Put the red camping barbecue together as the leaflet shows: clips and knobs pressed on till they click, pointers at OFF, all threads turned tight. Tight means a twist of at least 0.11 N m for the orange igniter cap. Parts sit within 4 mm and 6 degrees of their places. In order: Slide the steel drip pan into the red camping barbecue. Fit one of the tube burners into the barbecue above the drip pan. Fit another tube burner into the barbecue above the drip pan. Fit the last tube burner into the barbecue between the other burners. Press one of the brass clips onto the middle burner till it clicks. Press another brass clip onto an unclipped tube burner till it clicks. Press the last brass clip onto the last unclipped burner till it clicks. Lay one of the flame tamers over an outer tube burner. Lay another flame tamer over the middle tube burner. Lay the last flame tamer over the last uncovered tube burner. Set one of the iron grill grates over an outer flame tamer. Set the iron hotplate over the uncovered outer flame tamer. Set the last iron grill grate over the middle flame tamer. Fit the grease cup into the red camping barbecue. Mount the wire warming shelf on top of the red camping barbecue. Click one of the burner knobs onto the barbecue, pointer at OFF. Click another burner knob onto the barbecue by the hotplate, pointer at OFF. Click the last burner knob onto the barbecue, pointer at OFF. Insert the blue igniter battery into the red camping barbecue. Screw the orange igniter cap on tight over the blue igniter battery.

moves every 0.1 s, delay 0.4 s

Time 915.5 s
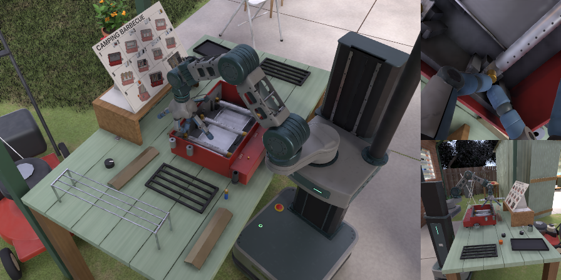C545 R471766528501600500449500414002t500488657i623500639m500509657r376500639e519663489

R501508500t500514491i498500502m500478486r503500502
R500516500t500510495i493500506m500484491r507500506
R499520500t500503499m500495498
R500519501t500502499i493500506m500497498r507500505
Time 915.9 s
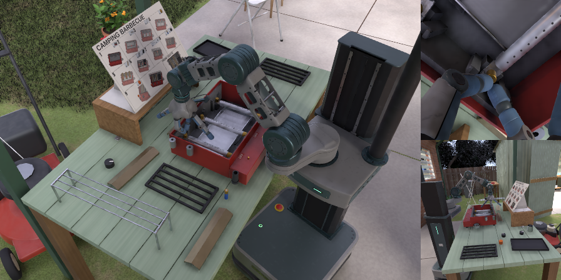C545 R471766528501600500449500414000t500491658i624500639m500508658r376500638e519663489

R501519501t500507496i495500504m500491495r507500505
R501518502t500518489i496500503m500476484r507500505
R500510501t500527481m500463470r506500504
R500503501t500528480i496500503m500462468r507500505
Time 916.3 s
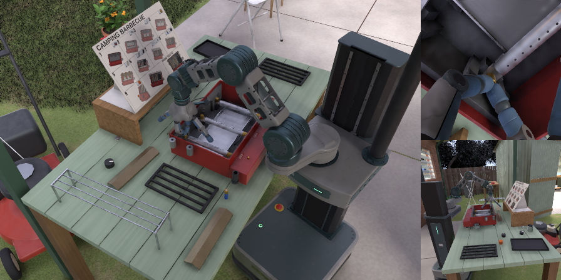C545 R471769527500600500450500414000t500491657i618500643m500505656r382500643e517664490

R501502501i494500504r507500505
R501502501i494500504m500463468r507500504
Rt500525483i496500502m500466472r507500504
Rt500526482i497500502m500465470
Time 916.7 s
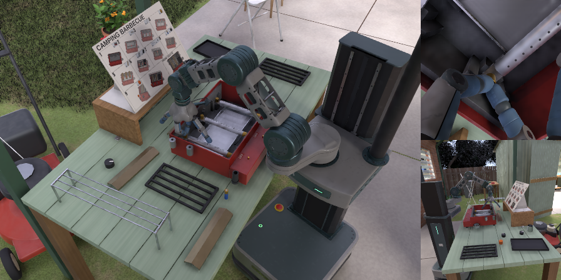C545 R471769527500600500449500414000t500491656i613500647m500504655r390500649e518664490

R500501500i496500502m500464469r505500502
R500493500t500527481i495500503m500463468r504500502
R500484500i496500502
R500473500i496500502m500462467r502500501
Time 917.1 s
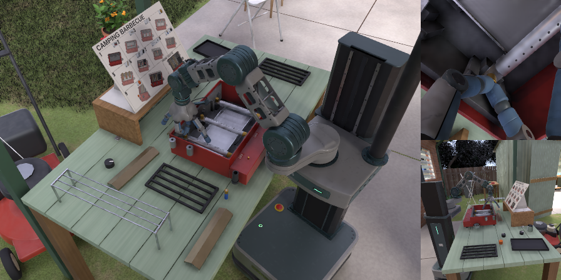C545 R471769527500600500449500414000t500492656i608500651m500504655r397500653e518664490

R500469500
R500471500t500522485i493500503m500469475r507500503e508493492
R500478500t500516489i492500504m500476482r508500503
R500488499t500510494i492500504m500485490r508500503
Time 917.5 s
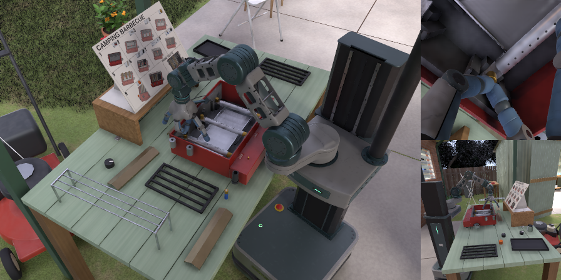C545 R471765527501600500449500414000t500492656i603500653m500504656r401500655e520661489

Rt500504498i492500503m500494496r508500503
Rt500500499i497500501m500500499r501500500
Ri506500497m500500499r491500496
Rt500499500i511500495m500501499r486500494
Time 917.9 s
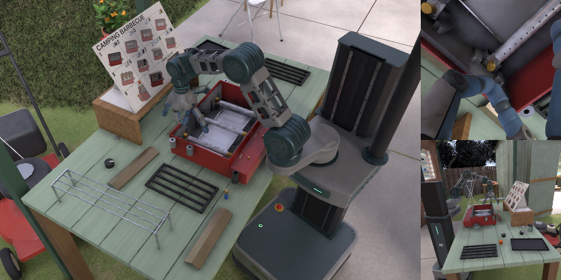C545 R471754527500600500449500414000t500492656i596500657m500504656r408500658e522659486

R500500501t500483506i513500494m500517506r485500493
Rt500452509i515500491m500557510r484500491
Rt500415499i518500488m500589499r482500488
Rt500412483i517500487m500598480r483500487
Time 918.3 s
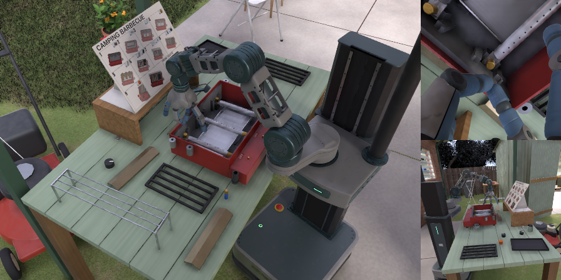C545 R471753527501600500449500414000t500490656i595500657m500506656r407500657e522659486

Rt500435476i512500490m500570475r487500490
Rt500468480r493500494
Rt500488491m500516488
Rt500493494m500507494
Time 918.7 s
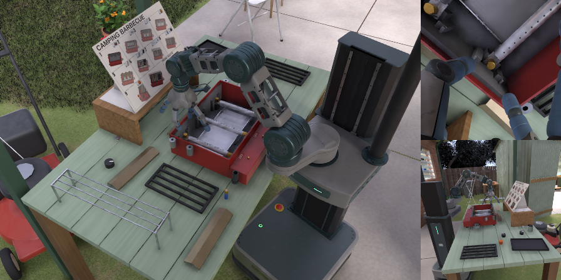C545 R471753528501600500449500414122t500427665i613500647m500568665r388500647e522659486

R501500498t500504501i493500504m500496501r507500504
R502498488500498500500t500512507i487500509m500488507r513500509
R505497475500495500500i487500509r513500509
R508496461500492500500t500509505i488500508m500492504r512500508
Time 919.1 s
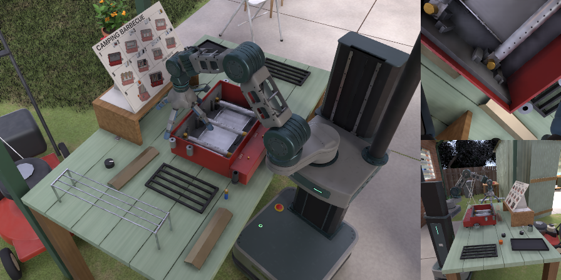C545 R471753528501600500449500414160t500380641i621500640m500621641r379500640e522659486

R509496452500491500500t500510506i489500507m500492504r512500507
R510497448500490500500t500514509i486500509m500485510r514500509
R511498447500489500500i488500507m500488508r512500507
R511500447500489500500t500511506i488500505m500489507r510500505
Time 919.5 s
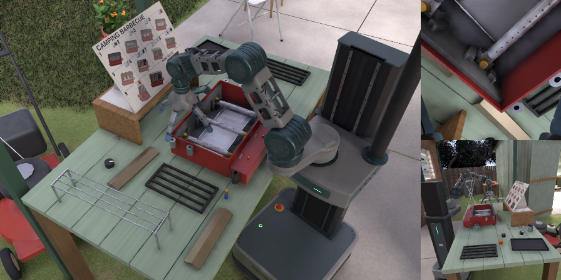C545 R473753520501600500453500412160t500390647i610500648m500611647r390500648e526656480

R511501446500488500500t500512503i487500502m500487504r512500502
R511503446499488499500t500512501i488500501m500487502r511500501
R511503447499488499500t500512500i488500500m500489501r512500500
R511505447500487500500t500511500i489500500m500488500r511500500
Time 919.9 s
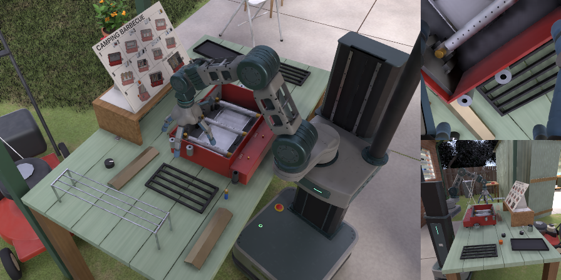C545 R478752498500600500468500405160t500403656i596500656m500599655r404500656e534651466

R511505447500487500500t500511500i489500500m500489500r511500500
R512506447499488500500t500511500i489500500m500489500r511500500
R511507448499488500500t500511500i489500500m500489500r511500500
R512508448500488500500t500511500i489500500m500489500r511500500
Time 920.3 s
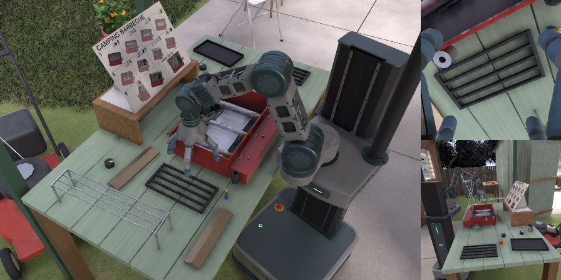C545 R483753476500600500485500401148t500418658i581500658m500585658r418500658e542649455

R512508447500488500500t500511500i490500500m500489500r511500500
R512508447500489500500t500511500i489500500m500489500r511500500
R512508448499489500500t500504500i496500500m500489500r509500500e509505479
R512507450499490500500t500504500i496500500m500496500r504500500
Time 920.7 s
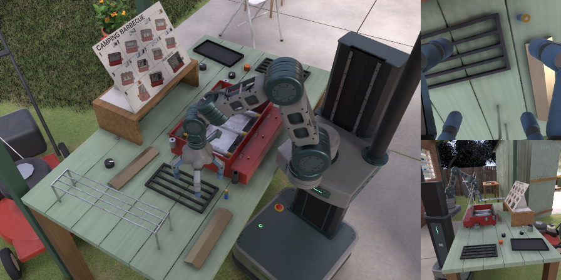C545 R488756453500600500503500400121t500432658i568500658m500572658r430500658e547648446

R512507455500491500500i497500500m500495500r504500500
R507512472500494500500t500503499i495500499m500496499r504500499
R502515488t500510498i484500498m500484498r516500498
R500510498t500504499i495500499m500495499r505500499
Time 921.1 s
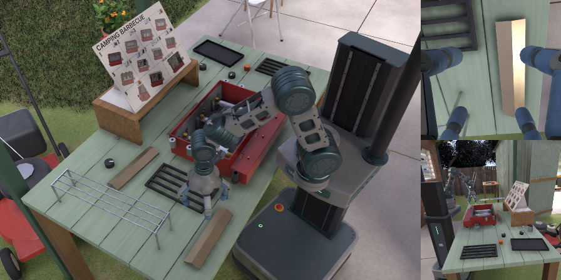C545 R494759431500600500520500402098t500442658i559500658m500559658r442500658e551650437

Rt500498500i502500500m500501500r497500500
hold
R500500500t500496501m500505501r494500501
R500502500
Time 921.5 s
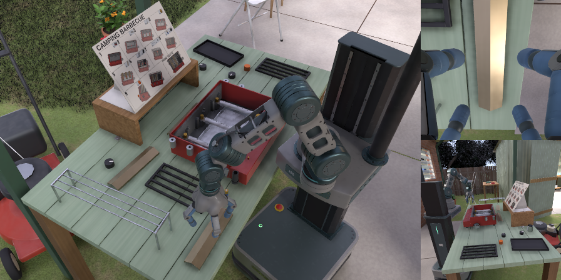C545 R497764421500600500527500404083t500449657i550500657m500551657r450500657e549652433

R500510500
R499520500
R498529499
R498533499
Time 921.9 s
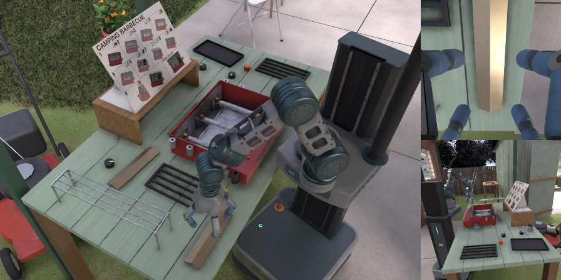C545 R497764421500600500527500404091t500445657i555500657m500555657r445500657e549652434

R499532500
R499528500
R500523500
R500518500
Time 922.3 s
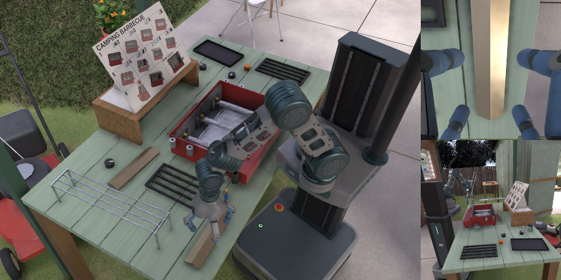C545 R496776420500600500527500404092t500444658i555500657m500555658r444500658e542656432

R500510500
hold
hold
Rt500505500i495500500m500495500r505500500
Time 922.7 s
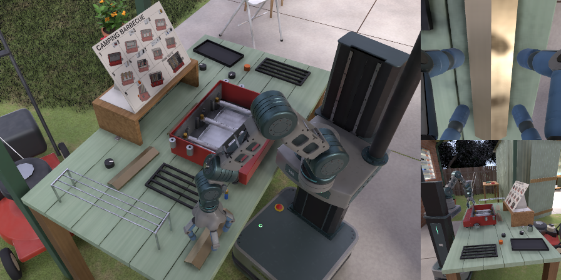C545 R496785420500600500527500404092t500444658i555500657m500555658r444500658e536662430

hold
Rt500505500i495500500m500495500r505500500
Rt500505500i495500500m500495500r505500500
Rt500505500i495500500m500495500r505500500
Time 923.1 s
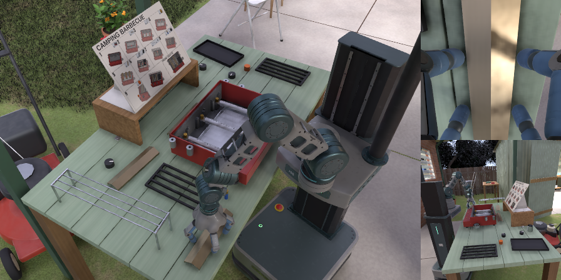C545 R496787420500600500527500404091t500445658i555500657m500555658r445500658e535662430

Rt500501500i495500500m500495500r505500500
Ri495500500m500500499r500500499
Ri495500500m500501500
Ri495500500r499500500
Ri495500500
Ri495500500
Ri494500500
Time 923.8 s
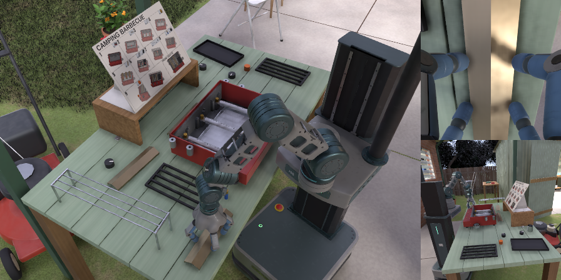C545 R496787420500600500527500404080t500451658i546500658m500550658r450500657e535662430

hold
Ri494500500
Ri493500499
hold
Ri493500499
hold
Ri494500500
Ri493500500
hold
Ri492500499
Ri492500499
Ri492500499
Ri492500499
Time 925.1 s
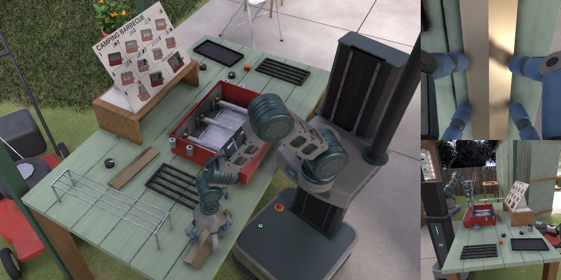C545 R496787420501600500527500404080t500451658i540500659m500550658r449500658e535662430

Ri491500499
hold
hold
Ri490500499
hold
Ri490500498
Ri489500498
Rt500505499i487500496m500493499r507500499
Rt500515497i473500490m500478495r522500495
Rt500524493i461500481m500465488r535500488
Rt500527492i457500478m500467487r538500486
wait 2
R499490500
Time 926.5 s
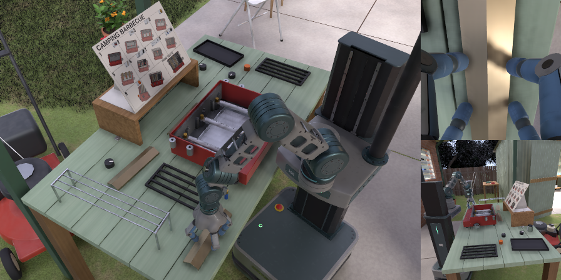C545 R496786420501600500526500404070t500451658i539500659m500540656r452500658e535662430

R500477502500502500500
R505464510500509500500
R509458519500515500500
R510460527500518500500
R508466532500519500500
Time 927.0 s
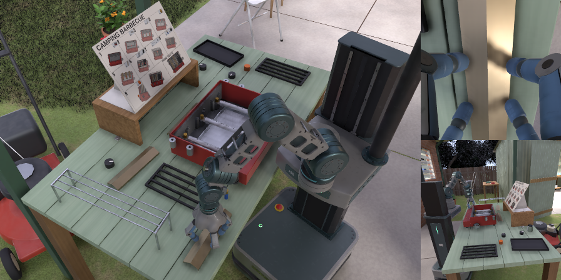C545 R496784420500600500526500403070t500451658i539500659m500540656r452500657e538659431

R506471535500520500500
R505475537500520500500
R503479538500520499500
R501481538500519499500
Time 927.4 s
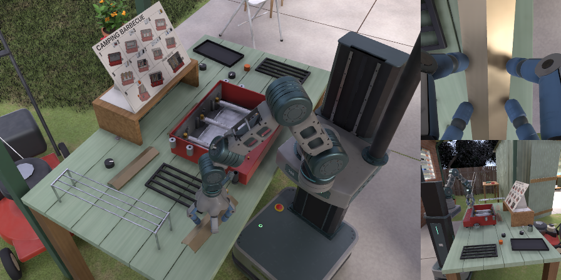C545 R499766431500600500501500400070t500451658i539500659m500540656r452500657e550650438

R500484538500519500500
R500486538500519500500
R499488538501520499500
R497489539501520500500
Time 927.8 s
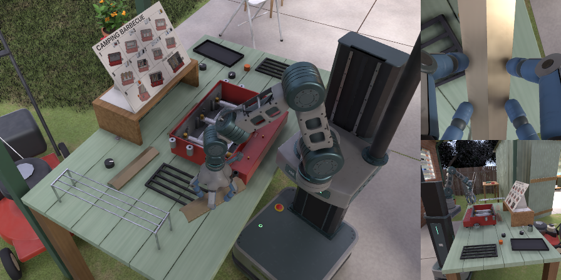C545 R501757445500600500475500403070t500451658i539500659m500540656r452500657e557646444

R497490540500519500500
R497492540500519500500
R496494541500519500500
R496495542501519500500
